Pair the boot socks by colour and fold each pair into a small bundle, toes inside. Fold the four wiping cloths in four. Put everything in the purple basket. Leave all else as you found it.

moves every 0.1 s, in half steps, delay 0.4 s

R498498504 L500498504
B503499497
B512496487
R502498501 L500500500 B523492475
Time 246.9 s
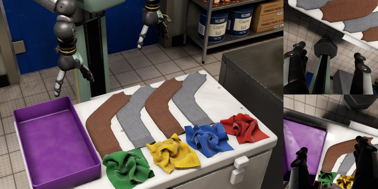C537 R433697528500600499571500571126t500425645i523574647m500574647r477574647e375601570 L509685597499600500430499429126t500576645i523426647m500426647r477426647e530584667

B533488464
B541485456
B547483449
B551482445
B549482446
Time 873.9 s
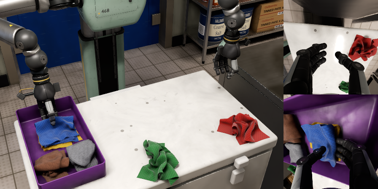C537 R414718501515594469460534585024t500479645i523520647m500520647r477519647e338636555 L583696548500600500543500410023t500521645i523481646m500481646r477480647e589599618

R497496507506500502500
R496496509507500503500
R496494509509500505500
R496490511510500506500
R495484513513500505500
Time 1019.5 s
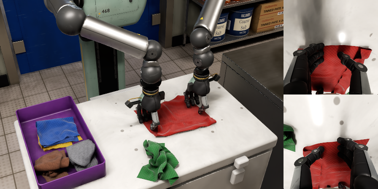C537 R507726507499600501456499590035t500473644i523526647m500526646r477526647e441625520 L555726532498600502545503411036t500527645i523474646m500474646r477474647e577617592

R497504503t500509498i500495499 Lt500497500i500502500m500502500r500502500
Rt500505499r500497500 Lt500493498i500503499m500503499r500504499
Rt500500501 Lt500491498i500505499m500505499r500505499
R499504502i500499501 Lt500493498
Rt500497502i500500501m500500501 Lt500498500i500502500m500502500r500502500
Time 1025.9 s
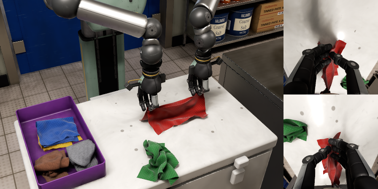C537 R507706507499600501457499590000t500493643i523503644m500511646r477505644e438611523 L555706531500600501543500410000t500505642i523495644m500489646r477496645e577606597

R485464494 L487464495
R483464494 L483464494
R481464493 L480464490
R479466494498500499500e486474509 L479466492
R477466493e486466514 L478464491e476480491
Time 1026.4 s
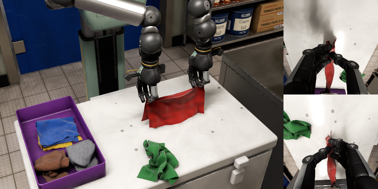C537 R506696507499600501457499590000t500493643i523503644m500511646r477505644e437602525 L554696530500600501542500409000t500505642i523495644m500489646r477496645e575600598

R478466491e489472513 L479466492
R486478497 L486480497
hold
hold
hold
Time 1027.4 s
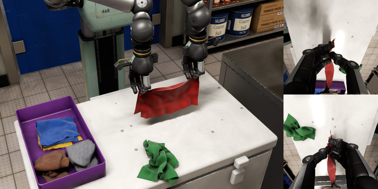C537 R499684504500600500457500590000t500493643i523503644m500511646r477505644e430593528 L548684527500600501542501409000t500505642i523495644m500489646r477496645e568594596

hold
hold
R499498504
hold
hold
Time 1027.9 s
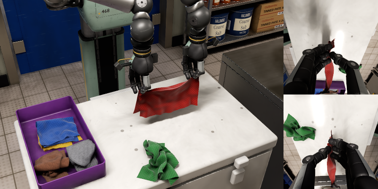C537 R499684504500600500457500590000t500493643i523503644m500511646r477505644e430593528 L548684527501600500542500409000t500505642i523495644m500489646r477496645e569594596

hold
hold
hold
hold
hold
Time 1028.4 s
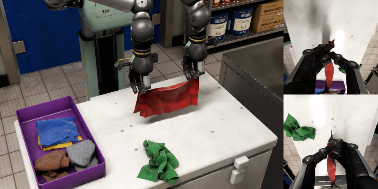C537 R499684504500600500457500590000t500493643i523503644m500511646r477505644e430593528 L548684527501600500542500409000t500505642i523495644m500489646r477496645e569594596

hold
hold
hold
R497514503 L500512504
R497528503499500497500 L500528504498498499500
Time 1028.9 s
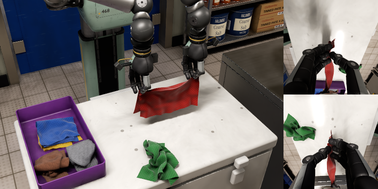C537 R499684504500600500457500590000t500493643i523503644m500511646r477505644e430593528 L548684527501600500542500409000t500505642i523495644m500489646r477496645e569594596

R497534503497500497500 L500534504496498499500
R497530503494502498500 L500532504
R498526506496502499500 L500526506496500499500
R497524507497500497500 L496524509494500498500
R493522512495500496500 L493522512494500498500
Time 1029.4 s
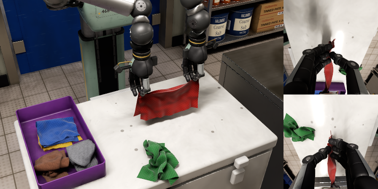C537 R499688504501600499457501590000t500493643i523503644m500511646r477505644e430595527 L548688527501600499543499410000t500505642i523495644m500489646r477496645e570596596

R488522519493500497500 L490522520494500498500
R489520524493500497500 L488520525493500497500
R487518527494500498500 L487518527493500497500
R487518527494500498500 L487518527494500498500
R488520525493500497500 L488518525494500498500
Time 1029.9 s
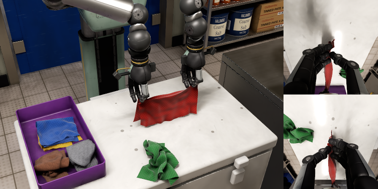C537 R498695506503600495458506590000t500493643i523503644m500511646r477505644e427599525 L547695529503600495543495410000t500505642i523495644m500489646r477496645e573599597

R486520525493500495500 L489520524494500498500
R486520525495500496500 L488520525493500497500e507504505
R488518525494500498500 L486520525493500495500
R488518525493500497500e501504498 L489518524493500495500
R488518525493500497500e500502500 L488518525494502498500
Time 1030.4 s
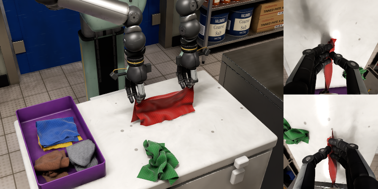C537 R495701512505599489458512590000t500493643i523503644m500511646r477505644e423600523 L544701535505599489543488411000t500505642i523495644m500489646r477496645e578602600

R489518524493500497500 L488518525494500498500
R489520524493500497500 L489520524493500497500
R489520524493500495500 L489520524493500497500
R489520524493500495500 L489520524493500497500
R487520523493500497500 L489520524491500495500
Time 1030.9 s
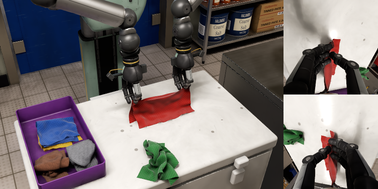C537 R492707518508598483458519589000t500493643i523503644m500511646r477505644e421601523 L541707541508598483542482411000t500505642i523495644m500489646r477496645e580603602

R487522523493500497500 L489520524491500495500
R489522524493500497500 L489522524493500497500
R489520524493500497500 L489520522493500497500
R489520524491500496500 L489520524491502496500
R488520525491500495500 L486520525491502495500
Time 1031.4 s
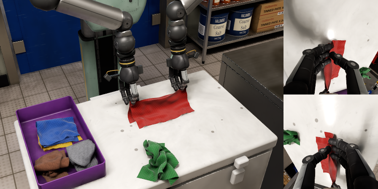C537 R490713524511596476459526587000t500493643i523503644m500511646r477505644e422604522 L539713547512596476542474413000t500505642i523495644m500489646r477496645e581606602

R488518525493500495500 L486518525493500495500
R488516525493500497500 L486516525493500497500
R487516527493500497500 L487516527493500497500e491508486
R487516527493500497500 L489516528493500497500
R487514523494500498500 L489514524494500498500
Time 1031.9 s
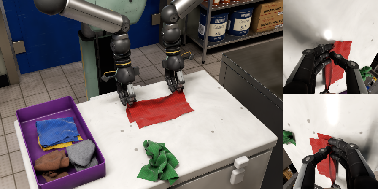C537 R487718530515594469460534585000t500493643i523503644m500511646r477505644e425607521 L536718553515594469540466415000t500505642i523495644m500489646r477496645e581609599

R492508516496500499500e516504502 L492508516496500499500
R497502507e508498501 L495502507
Re502496501
hold
hold
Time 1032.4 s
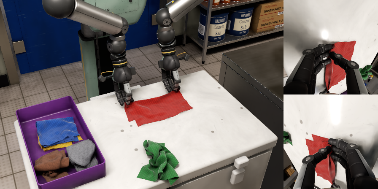C537 R484723536517592464461540583000t500493643i523503644m500511646r477505644e432610521 L533723559517592464540460417000t500505642i523495644m500489646r477496645e578612595

hold
hold
hold
R500500500
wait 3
Rt500504498i500502501m500495499r500501501 Lt500498499i500498500m500505498r500499500
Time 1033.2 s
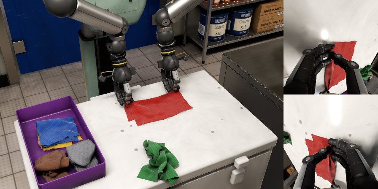C537 R484723536517591463461540583000t500493643i523503644m500511646r477505644e433610522 L533723559517591463540460418000t500505642i523495644m500489646r477496645e578612594

R499498504t500496500i500509502m500502500r500508502 Lt500506501i500492501m500498499r500492501
Rt500486501i500517502m500509500r500515502 L499500504t500516503i500485502m500491500r500484502
R498496506t500483502i500518502m500512500r500516501 L496500505501500498500t500519503i500484502m500488501r500483502
L496500505t500515502
R496498505500498500500 L496498505
R495498507i500502500 L497498507r500497500
R495498509 L496498509m500499500
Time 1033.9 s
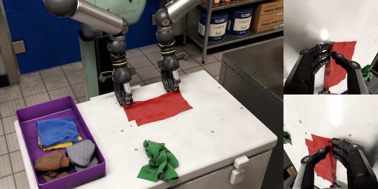C537 R484723537517591463461540583015t500484644i523517646m500517646r477517646e434610522 L533723560517591464539460417016t500516644i523483646m500483646r477484646e577612594

R496498511 L496498511502500501500
R495498513502500501500t500498500i500501500m500501500r500502500 L493496512t500501500i500499500m500499500r500499500
R492496514504500501500t500497500i500503500m500503500r500503500 L492496514502500501500t500503500i500497500m500497500r500497500
R490496515504500501500 L492496516504500501500
R491494518506500502500 L489494517506500502500i500498500
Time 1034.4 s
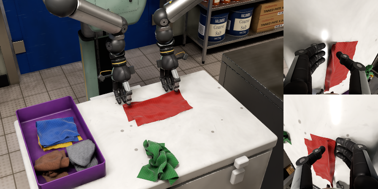C537 R483723538518591464460540583029t500476645i523523647m500523646r477522646e434609522 L532723561518592464539460417030t500524645i523477647m500477647r477477647e576612593

R491490518506500502500 L491490518506500502500
R492486516506500502500t500496500i500504500m500504500r500504500 L492486516505500504500t500504500i500496500m500496500r500496500
R495482513507500503500t500495500i500505500m500505500r500505500 L493482512507500505500t500505500i500495500m500495500r500495500
R496470509509500505500 L495470509507500503500
R496460505509502505500t500499500i500501500m500501500r500501500 L496460505509500504500t500498500i500503500m500503500r500503500
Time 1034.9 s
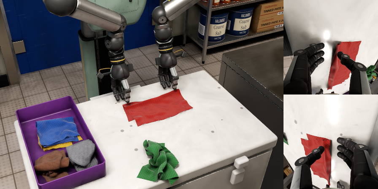C537 R481722542516593468460536584035t500473645i523525647m500526647r477525646e433608522 L530722566516593468540464416035t500527645i523475647m500474647r477474647e576611594

R497458503509508504500t500497500i500503500m500502500r500503500 L501456503509500504500t500495499i500503499m500504499r500504499
R498462499511514500500t500496500i500503500m500503500r500503500 L508460501509498504500t500498500i500501500m500502500r500502500e519472535
R501466492511522500500 L523460496509500504500t500499500i500501500m500501500r500501500e525474546
R501470485511526500500r500502500 L535462492509500505500t500496499i500502500m500503500r500502500e533480558
R501474481511528500500 L549464489509500505500t500499500i500501500m500501500r500501500e536490561
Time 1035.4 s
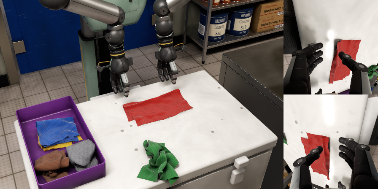C537 R480715544512596474460529587043t500469645i523530647m500530647r477530646e429604523 L529715567513596474541471413041t500530645i523472647m500472647r477472647e578606598

R500474477510530497500 L558468488509500504500i500501500r500501500
R499478474510530497500 L560472489509500504500
R497482473511528500500 L557476486507498503500
R499484476511528500500 L549482485507498503500
R498486478509530499500e485498501 L544486485507500503500
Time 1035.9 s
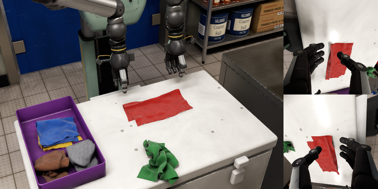C537 R480706540508598482483519597049t500466645i523533647m500533647r477533646e418599523 L540704565508598483542481411034t500527645i523474647m500475647r477474647e587600614

R497488480508530501500 L537490487507500503500
R497488480508530501500 L537492487507500503500
R498488478508530501500 L535492486507500503500
R496490477507530503500 L535492486507500503500
R494492476507528503500 L534494485507500503500
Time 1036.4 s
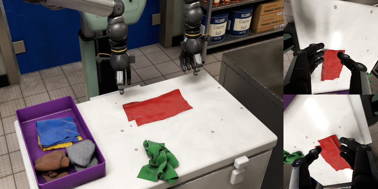C537 R480702534505599489508510599049t500465645i523533647m500533647r477533646e413599523 L552700561505599489543488410035t500527645i523474646m500474647r477474647e591600621

R496494477508530501500 L532494484506500502500
R496496477506530500500 L528496483506500502500
R495496479506528502500 L525496484506500502500e488496480
R494496487504516501500 L516498491504500501500
hold
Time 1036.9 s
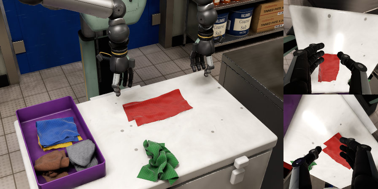C537 R479700527501600496535503594049t500465645i523533647m500533647r477533646e411600523 L562698557502600496543496410035t500527645i523474646m500474647r477474647e592601622

R499498504500500500500
hold
R505500504500502500500 L499498502
R531508508500514500500 L510494502
R558516516500526500500e565510497 L520492503
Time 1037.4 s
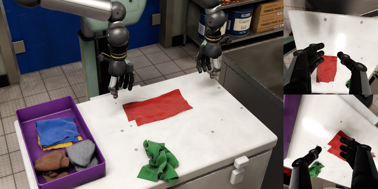C537 R479699524500600500549500587049t500465645i523533647m500533647r477533646e409602522 L567698554500600500543500410035t500527645i523474646m500474647r477474647e590601620

R571522521500532500500e577512500 L524492505
R569522520498532499500 L523492507
R565522521498532499500 L519490505
R555522519500532500500 L514492503
R549524517500532500500 L508494501
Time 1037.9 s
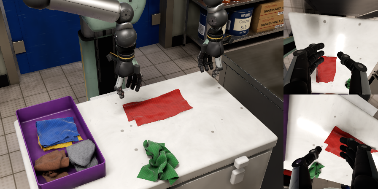C537 R489702526500600500563500578049t500465645i523533647m500533647r477533646e420603522 L570697555500600500543500410035t500527645i523474646m500474647r477474647e591600622

R546526515500532500500 L506496502
R541528516501528498500
R537530516500520496500
R535530516500514496500
R531530514501512498500 L496496500
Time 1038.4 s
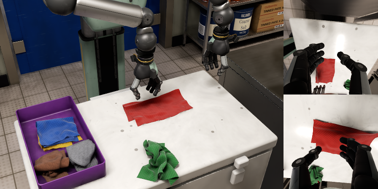C537 R505709531499600500583500556049t500465645i523533647m500533647r477533646e437610523 L575696555500600500543500410035t500527645i523474646m500474647r477474647e592600624

R522530509501510498500
R511526504501508496500
R501524503
R497520501e504510500
R497516503
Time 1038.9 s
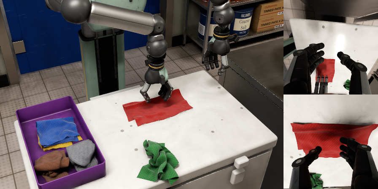C537 R514717534501600501590499544049t500465645i523533647m500533647r477533646e445616524 L575696555500600499543499410035t500527645i523474646m500474647r477474647e592600624

R497512501
R497506501
hold
L497498501
hold
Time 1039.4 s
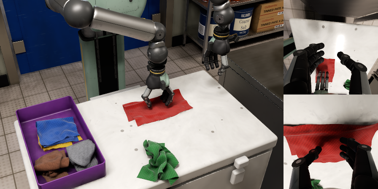C537 R515723535502600501591497541049t500465645i523533647m500533647r477533646e446620523 L575696555500600499543499410035t500527645i523474646m500474647r477474647e592600624

hold
hold
hold
R496498500
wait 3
R497500501
R497502501
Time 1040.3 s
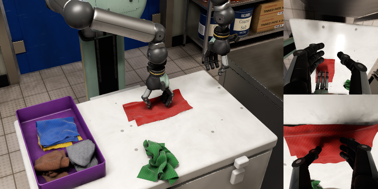C537 R515724535503600501591497541049t500465645i523533647m500533647r477533646e446621523 L575696555500600499543500410035t500527645i523474646m500474647r477474647e592600624

R497504501
R497504501
R497506501
R497506501
R497504501
R497504501
R497504501
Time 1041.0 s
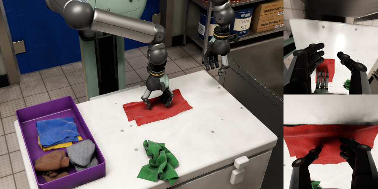C537 R515725535503600501591497541049t500465645i523533647m500533647r477533646e446622523 L575696555500600499543500410035t500527645i523474646m500474647r477474647e592600624

R497504501
R497506501t500501500i500499500
Rt500506499i500497500m500497500r500498500
Rt500510498i500495499m500495499r500496499
Rt500512498i500494499m500494499r500494500
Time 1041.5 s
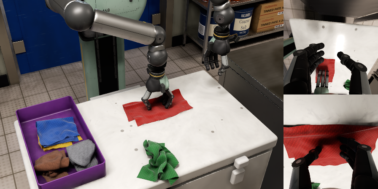C537 R515726534503600501591497541049t500465645i523533647m500533647r477533646e447623523 L575696555500600499543499410035t500527645i523474646m500474647r477474647e592600624

Rt500511498i500494499m500494499r500494499
Rt500508499i500495500m500495500r500495500
Rt500507499i500495500m500495500r500495500
Rt500503500
R496504500t500501501
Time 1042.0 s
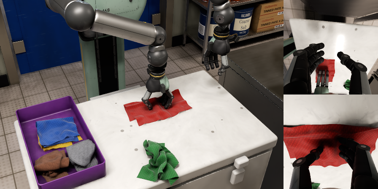C537 R515727534502600501591498541039t500472644i523529646m500529646r477530646e447623523 L575696555500600499543499410035t500527645i523474646m500474647r477474647e592600624

Rt500499501
Rt500498501
hold
Rt500497502m500500501
Rt500496502i500501501m500501501r500500501
hold
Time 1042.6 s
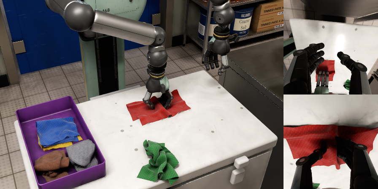C537 R515727534503600501591497541025t500480643i523522646m500523646r477524646e447623523 L575696555500600499543499410035t500527645i523474646m500474647r477474647e592600624

R496506500t500495502
Rt500497501i500499500m500499500r500498500
R496504500t500500501r500499500
Rt500504499i500497499m500497499r500498499
Rt500508498i500495499m500495499r500496499
Rt500508498i500495499r500496499
Ri500496499m500496499
Rt500505499i500496500m500497500r500496500
R495504502t500504499m500497500
Ri500497500m500497500r500497500
Rt500503500i500497500m500497500r500497500
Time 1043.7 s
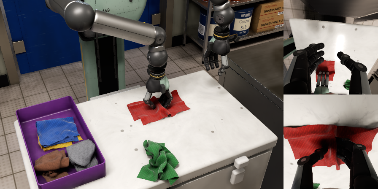C537 R515727534503600501591497541017t500485642i523519646m500519645r477520645e447623523 L575696555500600500543500410035t500527645i523474646m500474647r477474647e592600624

R496504500t500503500m500497500
Ri500497500r500497500
R496506500t500503500m500497500
Ri500497500r500498501
Rt500503499m500497500r500498500
R496504500t500503499i500498500r500498500
